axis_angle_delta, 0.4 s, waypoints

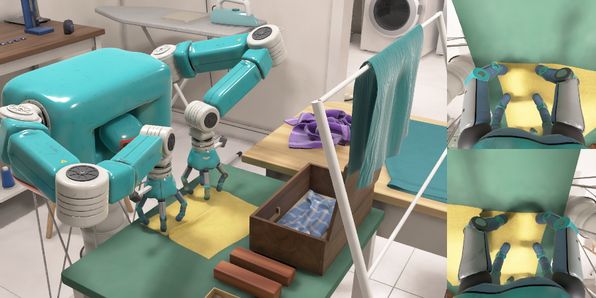R 302 -87 13, -1 0 -100, -67 74 0, 62, tips 0 -38 123, 38 0 123, 0 38 123, -38 0 123. L 310 88 12, 0 1 -100, 74 67 1, 61, tips 0 38 123, 38 0 123, 0 -37 122, -37 0 122. Base. Camera 1025 -934 737, -48 76 -44, 85 53 -1

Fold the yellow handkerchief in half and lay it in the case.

right position: 0.0 0.2 -0.5; rotation: -0.15 0.95 0.27 0.5; gripper: 4.4; thumb: 0.0 0.5 0.0; index: -0.5 0.0 0.0; middle: 0.0 -0.5 0.0; ring: 0.5 0.0 0.0
left position: 0.0 -0.2 -0.4; rotation: 0.56 0.56 0.61 0.3; gripper: 5.1; thumb: 0.0 -0.5 0.0; index: -0.6 0.0 0.1; middle: 0.0 0.5 0.1; ring: 0.5 0.0 0.1
base: 0.0 0.0 0.0
